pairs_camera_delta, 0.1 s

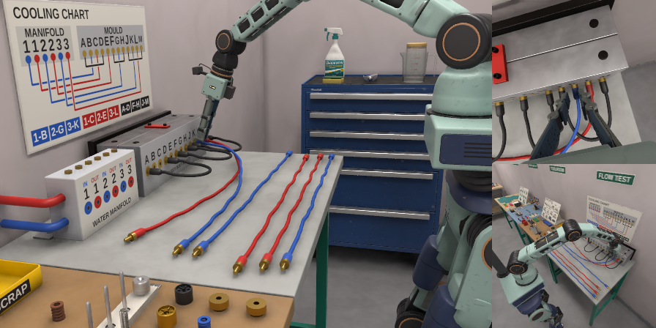R -130 -96 1447, -31 88 35, 25 -28 93, 23. Base. Camera 398, -3 -96 -28

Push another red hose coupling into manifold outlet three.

position x=-3 y=-11 z=-37 rotation rx=-0.2 ry=-5.3 rz=-1.5
